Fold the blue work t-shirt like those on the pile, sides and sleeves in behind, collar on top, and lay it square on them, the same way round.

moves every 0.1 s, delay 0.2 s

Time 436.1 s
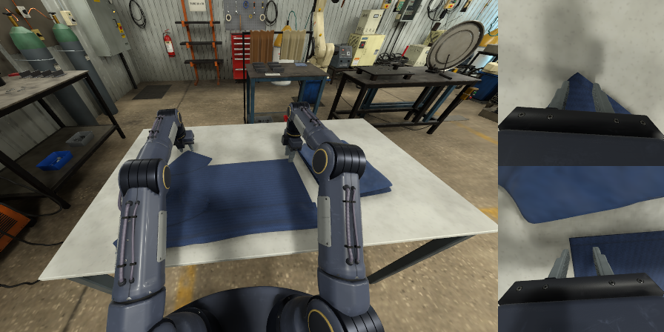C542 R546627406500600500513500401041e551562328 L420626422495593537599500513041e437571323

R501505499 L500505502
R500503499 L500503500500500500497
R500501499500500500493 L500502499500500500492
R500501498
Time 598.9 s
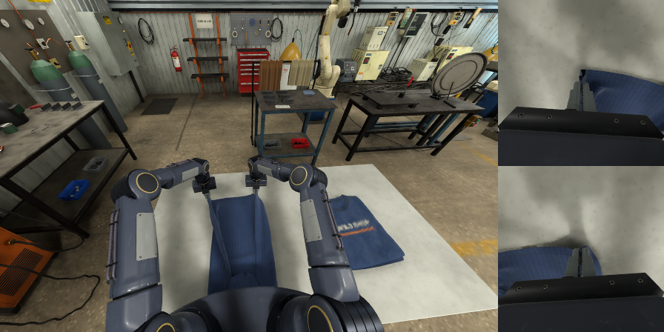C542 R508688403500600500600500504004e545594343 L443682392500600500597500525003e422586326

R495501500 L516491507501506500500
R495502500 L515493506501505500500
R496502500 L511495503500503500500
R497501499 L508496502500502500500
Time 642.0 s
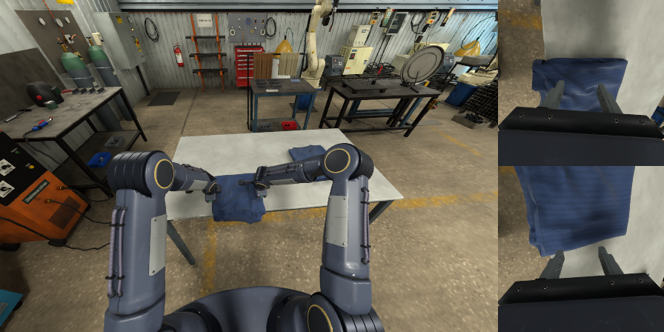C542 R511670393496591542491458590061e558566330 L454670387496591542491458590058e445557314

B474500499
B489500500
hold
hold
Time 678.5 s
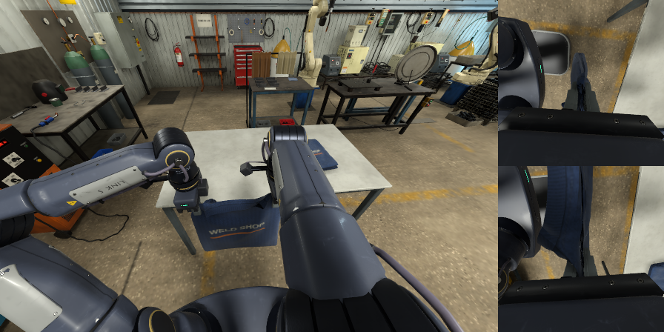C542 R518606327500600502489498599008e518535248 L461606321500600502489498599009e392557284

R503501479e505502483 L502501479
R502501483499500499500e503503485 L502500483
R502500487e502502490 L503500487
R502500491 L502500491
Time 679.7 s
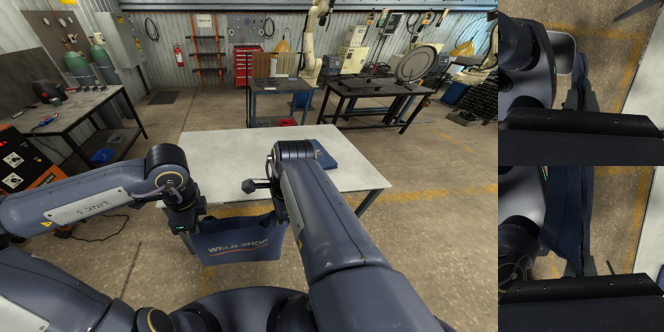C542 R520607316500600500489500599008e521536239 L462607310500600500489500599009e391556279

hold
hold
hold
hold
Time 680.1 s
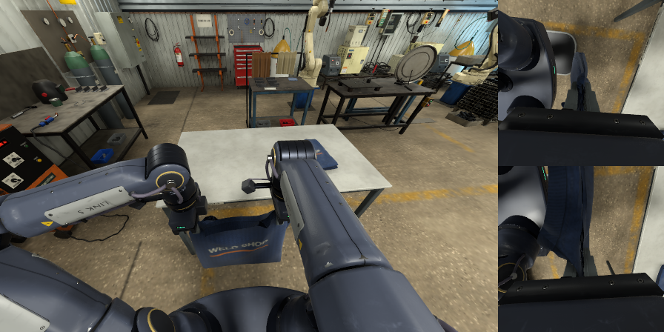C542 R520607316500600500489500599008e521536239 L462607310500600500489500599009e391556279

hold
B501499500
B503496500
L501499499 B507492501
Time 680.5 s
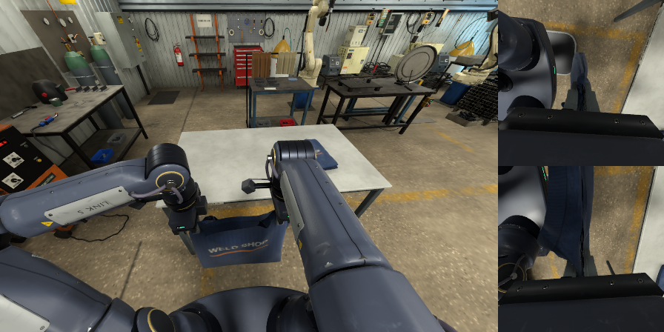C542 R520607316500600500489500599008e521536239 L462607310500600500489500599009e391556279

B511488501
B515483502
B518479502
B521475502
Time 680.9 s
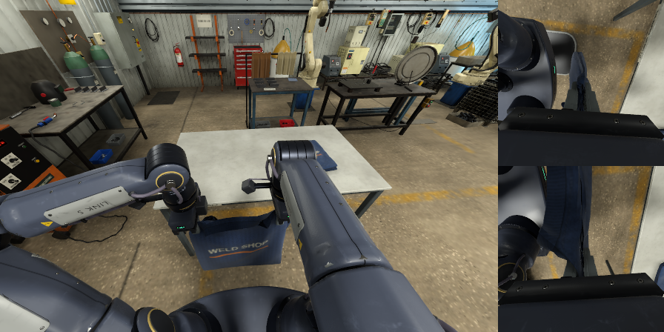C541 R520607316501600500489500599008e522536239 L462607310501600500489500599009e391556279

B525471503
B529467504
B531465503
B535460503
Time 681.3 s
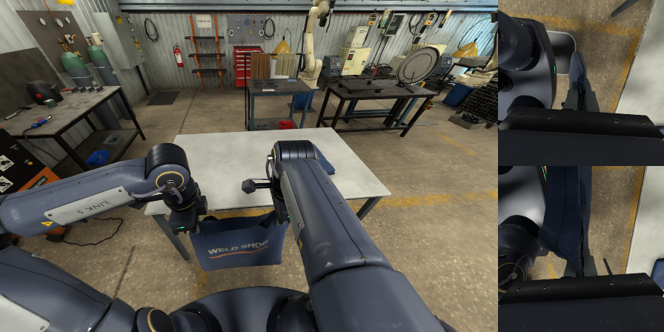C542 R520607316500600500489500599008e521536239 L462607310500600500489500599009e391555279

B537457504
B540454505
B543452505
B544450505
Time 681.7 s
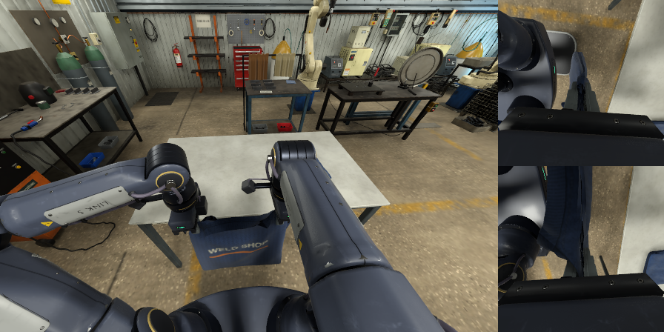C541 R520607316501600500489500599008e519536236 L462607310501600500489500599009e389556277

B546447505
B546447505
B549445505
B550443506
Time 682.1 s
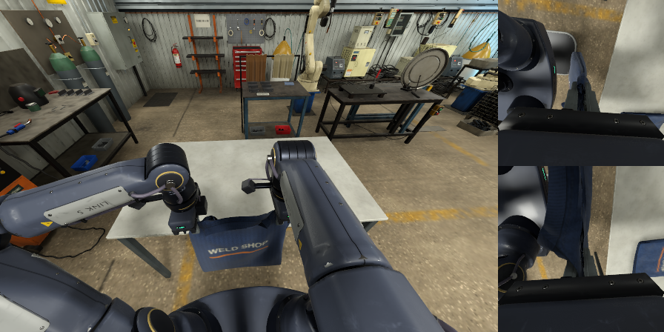C542 R520607316500600500489500599008e519536236 L462607310500600500489500599009e388556276

B550443506
B550443505
B549444505
B550443506
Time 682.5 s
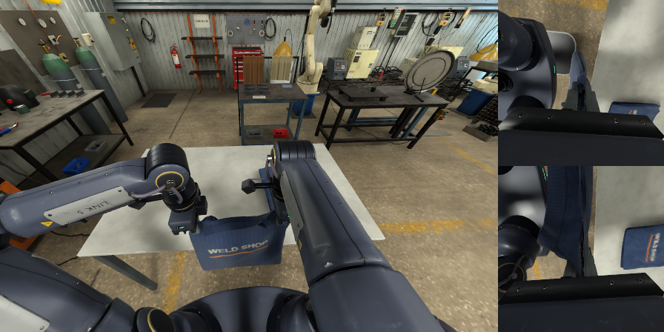C542 R519607316500600500489500599008e518536235 L462607310500600500489500599009e388556276

B549444505
B549444505
B546448505
B545449505
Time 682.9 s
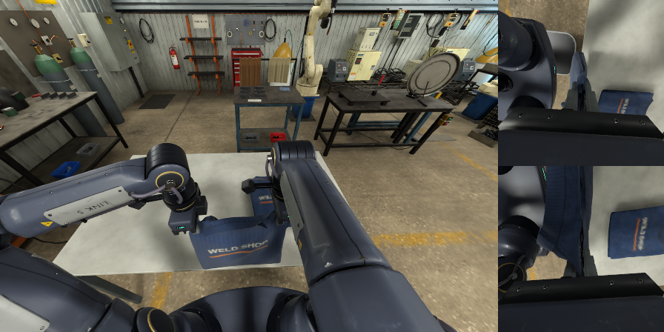C542 R519607316500600500489500599008e521536238 L462607310500600500489500599009e390556278

B543451505
B542451505
B539455504
B537457504
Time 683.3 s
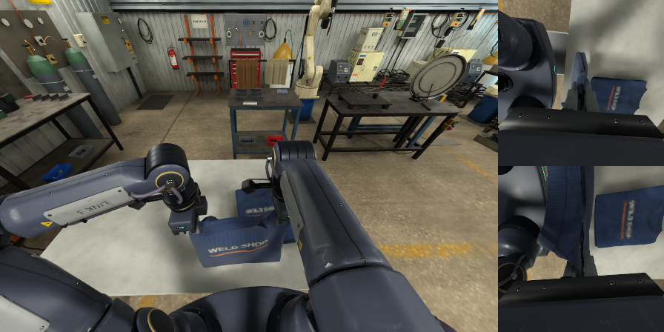C542 R520607316500600500489500599008e519536236 L462607310500600500489500599009e388556276

B534461504
B532464504
B529467503
B525471503
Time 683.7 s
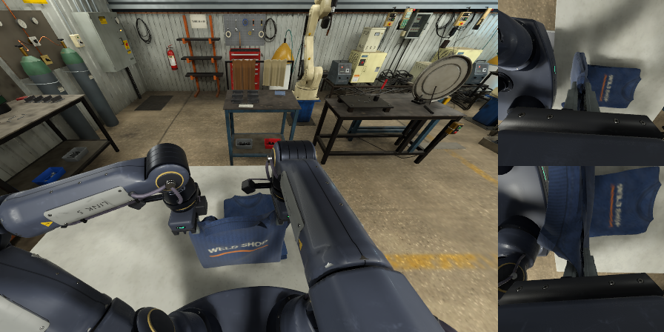C542 R519607316500600500489500599008e519536236 L462607310500600500489500599009e389556277

B521476502
B518480502
B514484502
B511488501
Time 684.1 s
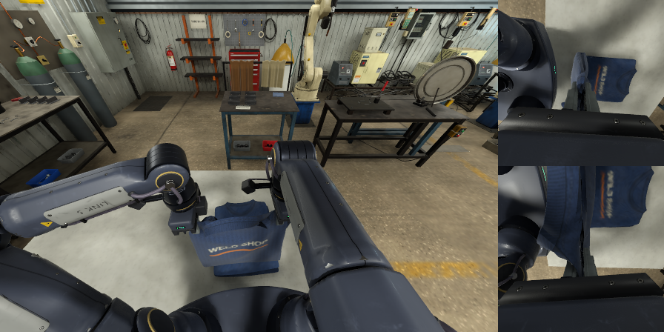C542 R519607316500600500489500599008e520536237 L462607310500600500489500599009e389556277

B507492500
hold
hold
hold
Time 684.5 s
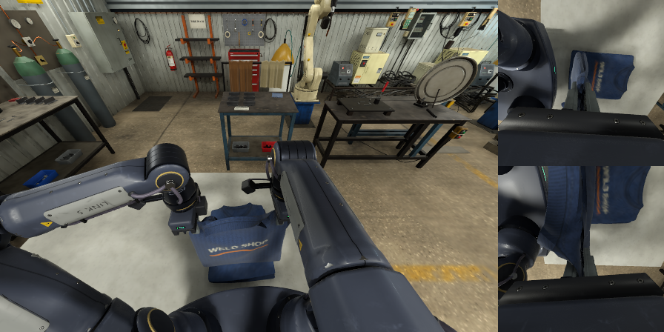C542 R519607316500600500489500599008e521536238 L462607310500600500489500599009e390556278

hold
hold
hold
hold
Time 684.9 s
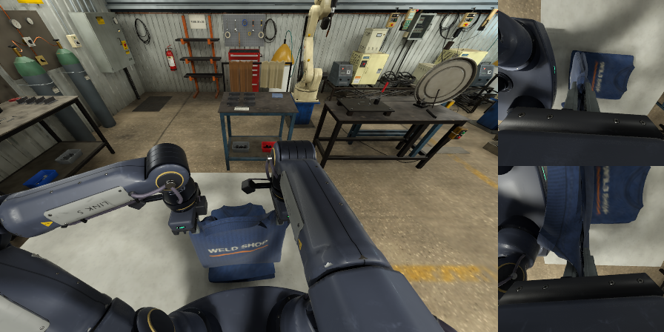C542 R520607316501600500489500599008e521536239 L462607310500600500489500599009e391556279

hold
hold
hold
hold
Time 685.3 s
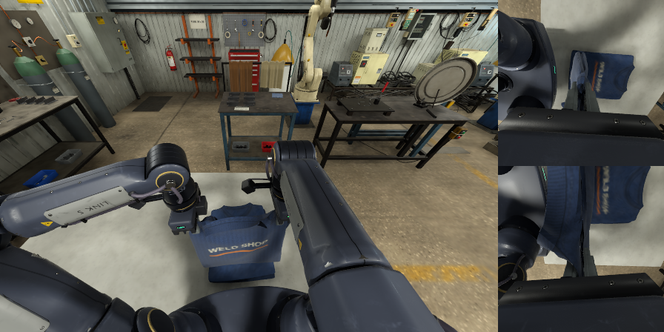C542 R520607316500600500489500599008e521536239 L462607310500600500489500599009e391556279

hold
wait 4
R500501498 L500501498
R500503496499500500500 L500503497499500500500
R500505494 L500505495
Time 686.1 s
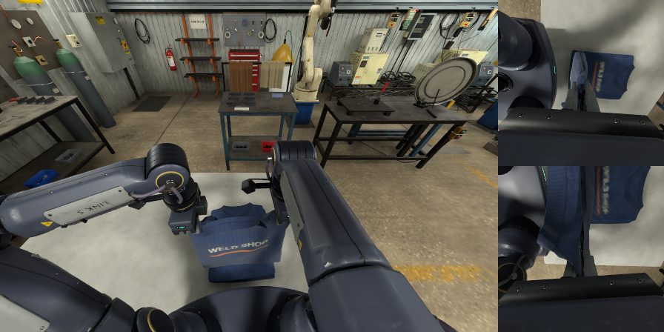C542 R520607316500600500489500599008e521536239 L462607310500600500489500599009e391556279

R500508493498500500500 L499507493498500500500
R499510492498500500500 L499510492497500500500
R498512492497501500500 L499513492497500500500
R499514492496501500500e505497504 L499515492497500500500
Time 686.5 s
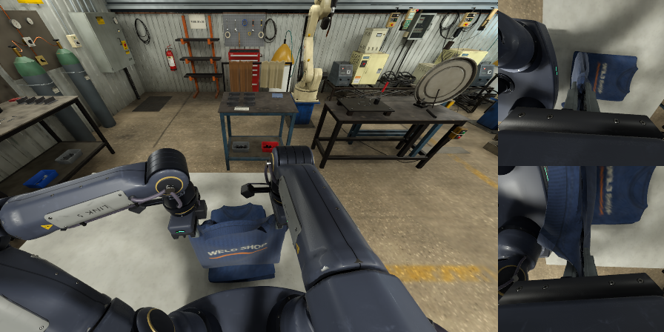C542 R519610314501600498489502599008e521536238 L461609308501600498489502599009e390556279

R500516493496500500500e507496506 L499515493497500500500
R500517493496500500500e502497507 L500516494496500500500
R499516495497500500500e497498509 L500516496496501499500
R499516499497500500500e495498513 L499516500496501499500
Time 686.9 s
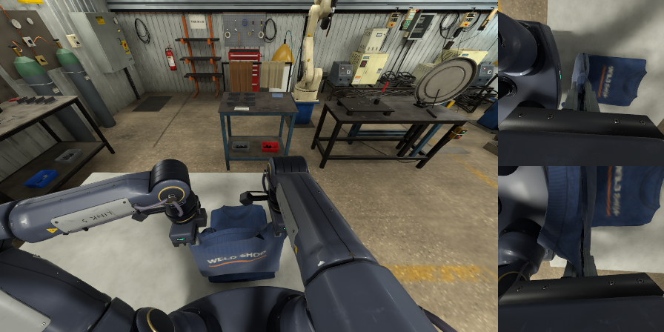C542 R518616311501600493490507599008e521535240 L461616305500600494490506599009e388558279

R500515503496500500500e493498518 L499516503496500500500
R500512508496500500500e492499521 L500513508497500500500
R500510511497500500500e490500522 L500510512497500500500
R499510513498500500500e483503522 L499509513
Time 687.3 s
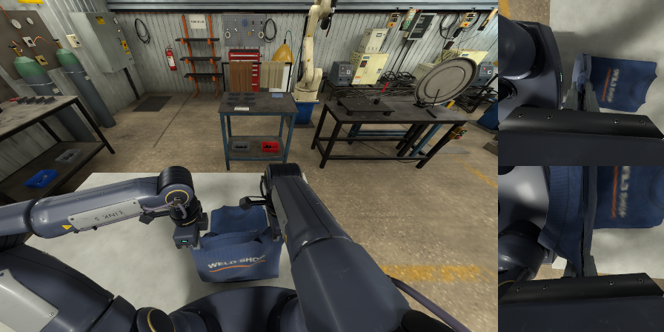C542 R518623312501599488490513599008e519535245 L460623306501599488490512599009e388561283

R499510513498500500500e476507521 L499510513498500500500
R499511512497500500500e474510521 L500511511497500499500
R500511511497500500500e480508522 L500511511497500499500
R500511511497500500500e488506523 L500511511497500500500
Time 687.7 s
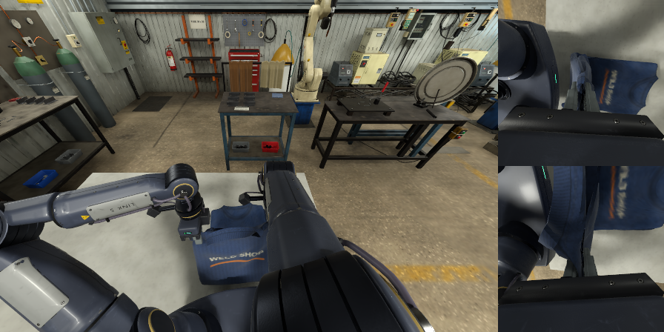C542 R517628317501599484490516598008e512536255 L460628312501599484490516598009e388565289

R500511510497500500500e492505523 L500511511497500500500
R500512511497500500500e492506524 L500511511497500500500
R500512511497500500500e492506524 L499511511497500500500
R500511510497500499500e493507523 L499511510497500500500
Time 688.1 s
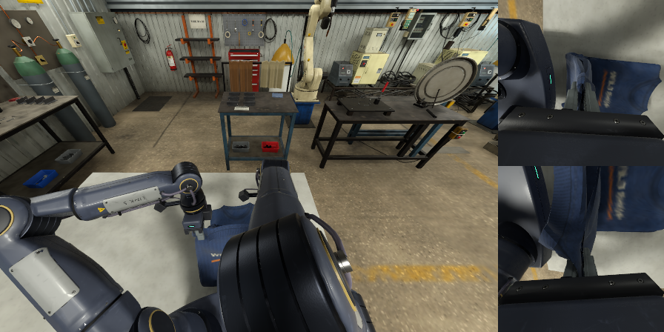C542 R517633322502598479490521597008e506539264 L459633317502598479491521597009e388569294

R500510509497500499500e494507520 L500510509497500500500
R500508508497500500500e495506518 L500509507497500500500
R500507506 L500507506498500500500
R500505504499500500500 L500505504
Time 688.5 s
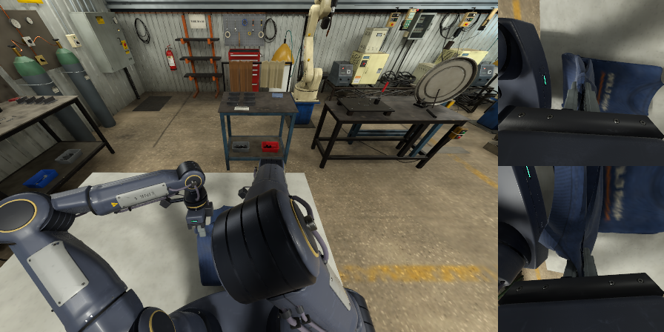C542 R516638327503597474490526596008e502543275 L459638322502597474491526596009e389575300

R501503502499500500500 L501503502499500500500
R501501500
hold
hold
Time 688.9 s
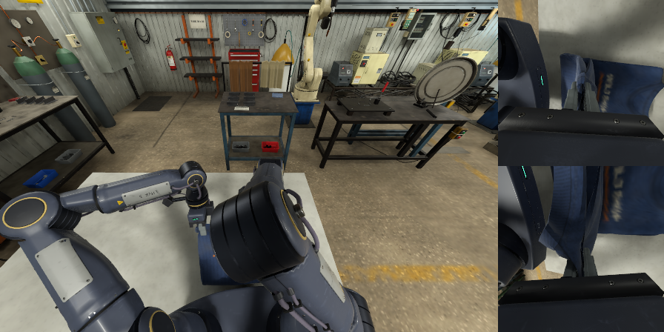C542 R516640329503596473490527596008e501544278 L459640323502596472491528596009e389576302

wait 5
R501500501499500500500 L500500501
R501501503 L500501503499500500500
R500503506498500500500 L500502506497500499500
R500504508497500500500 L501503508497500499500
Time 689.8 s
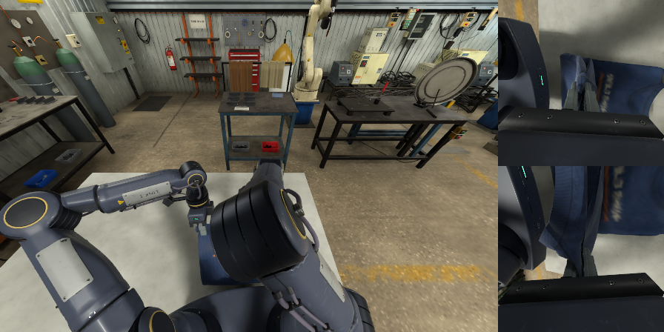C542 R516640329503596472490528596008e501544280 L458640324502596472491528596009e390577302

R500505511496500500500 L500505511496500500500
R500506512495500500500 L500506512496500500500
R499507514495500500500 L500507514496500500500
R499508514495500500500 L500508514495500500500
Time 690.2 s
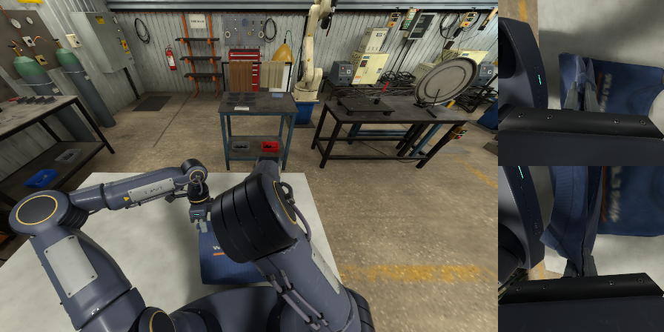C542 R516642334503595468490533594008e500548288 L458642328503594467491533594009e391580306

R500509514495500499500 L499509514495500500500
R500510514495500499500 L500510514495500499500
R500511514496500500500 L500511514495500499500
R500511513496500500500 L500511513495500500500
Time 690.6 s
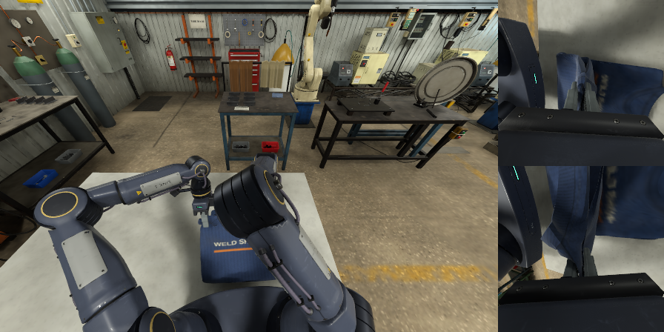C542 R515646339504592461491539592008e499553295 L458646333503592462491539592009e393584310

R500512512495500500500 L499512512496500500500
R499512512495500500500 L500512512496500500500
R500513512496501500500 L500513512496500500500
R500513511496501500500 L500513511496500500500
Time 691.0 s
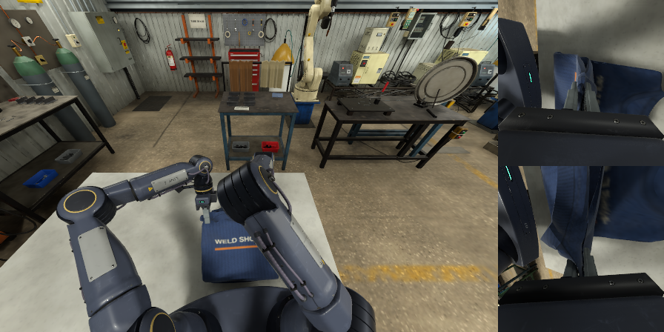C542 R515651345505589455491545589008e498559304 L457651339504589455491545589009e396590315

R500514510496500500500 L500514510496500499500
R500514511496500499500 L500513510496500499500
R499514511495500499500 L499513511495500500500
R500514511495500500500 L499514511495500500500e514507510
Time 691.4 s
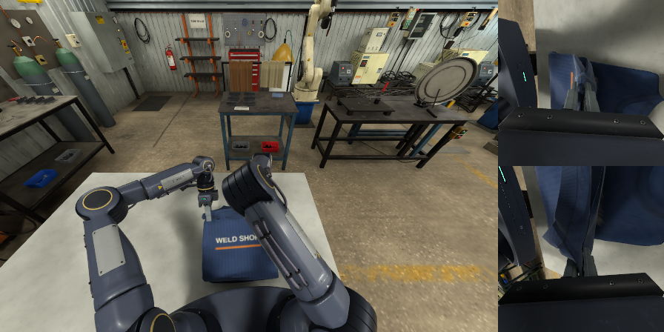C542 R514657350505586450491551586008e498567313 L457657345505586449492551586009e400596319

R500514510496500500500 L500514510496500500500e514507510
R500514510496500500500 L500513510496500500500e513511509
R499514510496500500500 L500514510496500499500
R500514510496500500500 L499514510496500499500
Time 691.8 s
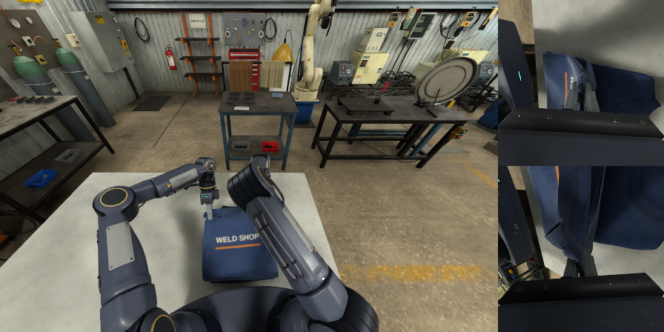C542 R514664356506582443492557582008e500578322 L456664350505582443492557582009e406601324

R499514509496500500500 L499514509496500500500
R500515509496500499500 L500515509496500500500
R500515509496500499500 L500515509496500500500
R500515509496500500500 L500515509496500500500e520512509
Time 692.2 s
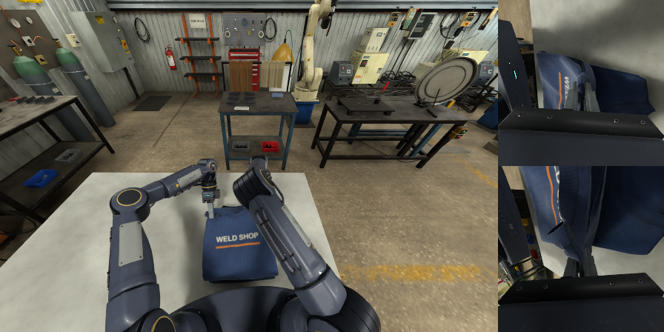C542 R513669360506579439492562578008e502585327 L456669354506579439492562578009e410606326

R500514508496500500500 L499514507496500500500e521508509
R500513506497500500500 L500513506497500500500
R500512505497501500500 L500511506498500500500
R500510504 L500510504498500500500
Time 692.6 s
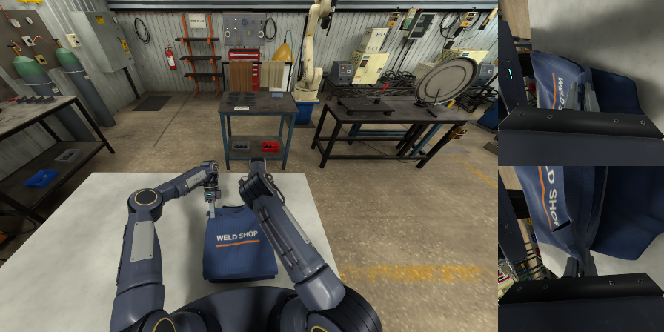C542 R513676364507575434492566574008e506596333 L456676358507574434492567574009e417611330

R500507503498500500500 L500507502498500500500
R500504501 L500504501
L500502500
hold
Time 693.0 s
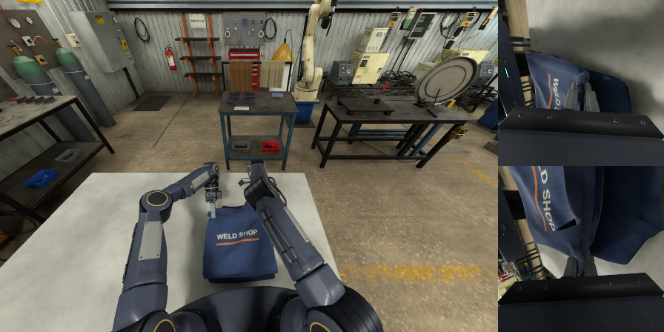C542 R513681366507572431493569572008e509603336 L455680360507572431493569572009e422615331

hold
hold
R500502501 L501502501
R500505504 L502504504
R501507505501500500500 L503506506
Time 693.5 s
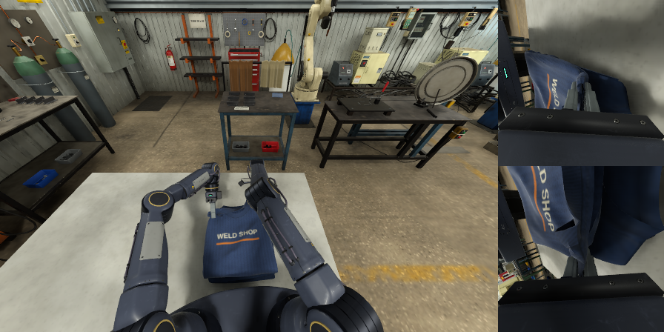C542 R513681367507572431493569572008e509604336 L455681361507572431492569572009e423616332

R501506506 L503506506501501500500
R501505505501500500500 L502505504
R502504503 L501504503501500500500
R501501501 L501502501
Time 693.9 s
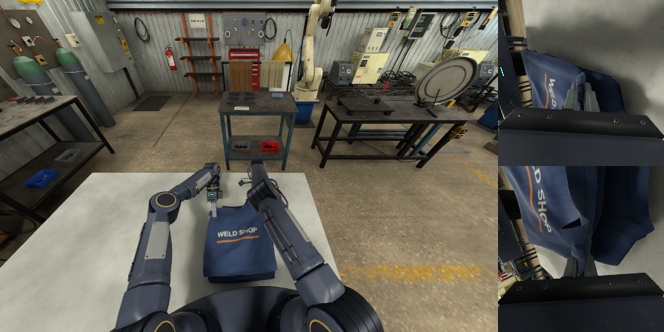C542 R513684370507573432493569572008e512610338 L456684364506573432493569572009e428619333

hold
hold
hold
R501499497501500500510 L501498497501500500515
R501497494501500500520 L501496494501500500518
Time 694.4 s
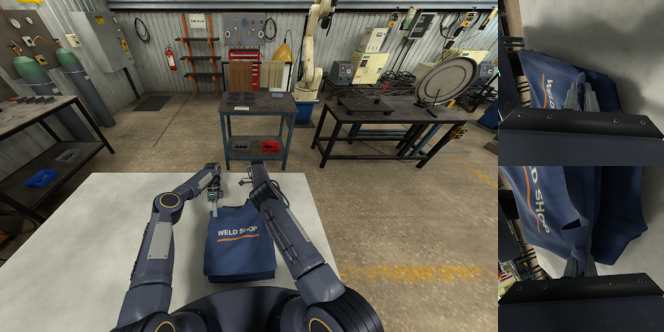C542 R513685370507573432493569572008e513610338 L456685365506573432493569572010e429620333

R501495493 L500495493
R501495494500500500527 L501495494500500500520
R501496495 L501495495
R501496497
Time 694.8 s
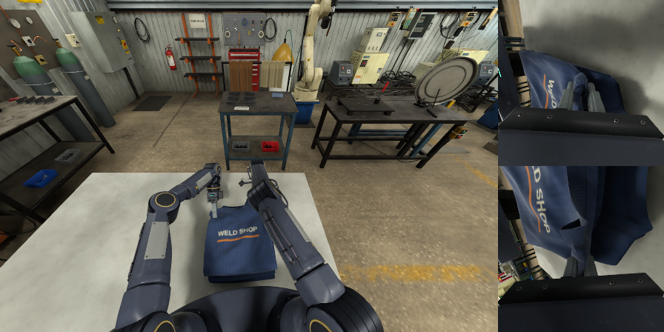C542 R513684369507573432493568573011e511607337 L457684363506573432493568573028e426618332

R500498501501500500500 L500499501501500500500
R500499506502500500500 L500500506502500500500
R499501512504500501500 L499500512504500501500
R499502516507500501500 L498501516506500501500
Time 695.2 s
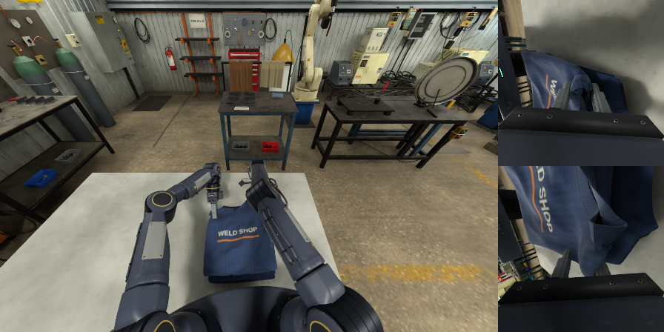C542 R513683368507574433493568573035e510606337 L457683363507574433493568573035e425617332

R499502518509500501500 L498501518509500501500
R499501520511500501500 L498502520511500501500
R498501522512500501500 L498501522512500501500
R497500522512500501500 L498501522512500501500
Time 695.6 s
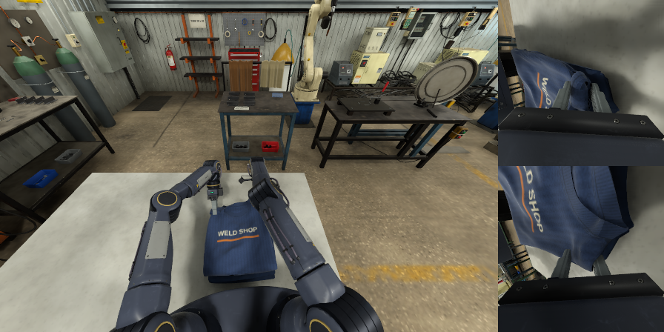C542 R513684375506579439492561579035e512607337 L456684369506579439492561579035e428617333

R498500523513500501500 L498500523513500501500
R498500524514500502500 L498500524514500502500
R498499523514500502500 L498498524515500502500
R498496521514500501500 L498495521514500501500
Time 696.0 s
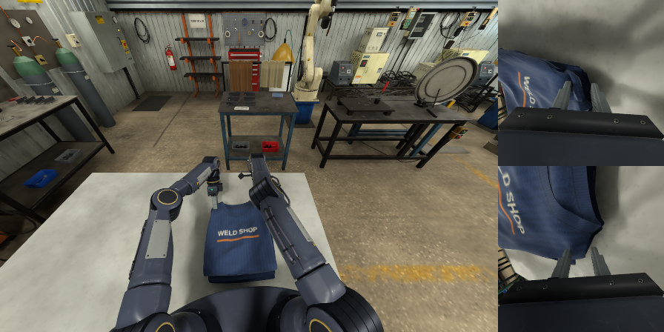C542 R511684387504590457491543590035e513605337 L455684381504590456491544589035e429614333

R498489518515500501500 L498489518515500501500
R498483514515500502500 L499483514515500501500
R499476508514500502500 L499477508514500501500
R500473503512500501500e491466485 L500474503512500501500
